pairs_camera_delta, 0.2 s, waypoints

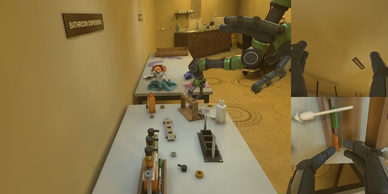R 345 6 1436, -24 93 29, -94 -15 -30, 16, tips 0 -17 146, 12 16 147, -12 16 147. L 194 -86 400, -97 21 -12, 23 91 -35, 126, tips 0 75 145, 12 -74 147, -12 -74 147. Base. Camera 653, -7 -93 -37

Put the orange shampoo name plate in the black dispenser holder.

R: position x=-2 y=+0 z=+0 grip=+1 thumb thumb_x=+0 thumb_y=+0 thumb_z=+0 index index_x=+0 index_y=+0 index_z=+0 middle middle_x=+0 middle_y=+0 middle_z=+0 | L: position x=+0 y=+0 z=+0 rotation rx=+0.0 ry=+0.0 rz=-0.1 | base forward=+0 left=+0 turn_left=+0.0
